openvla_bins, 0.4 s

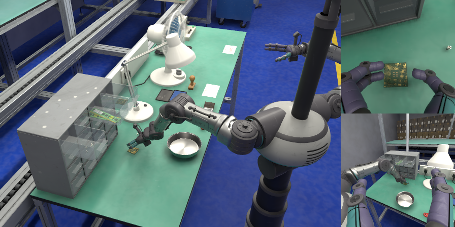R 367 -218 1223, -99 14 -7, -14 -61 78, 83, tips 0 -50 96, 8 49 97, -8 49 97. L -165 132 1475, -63 38 68, 57 -38 73, 33, tips 0 23 84, 8 -22 85, -8 -22 85. Camera 1022, 0 -80 -60

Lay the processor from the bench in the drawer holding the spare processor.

128 128 128 128 128 128 255 128 128 128 128 128 128 128 128 128 126 129 130 128 128 128 116 128 131 128 128 124 128 128 125 128
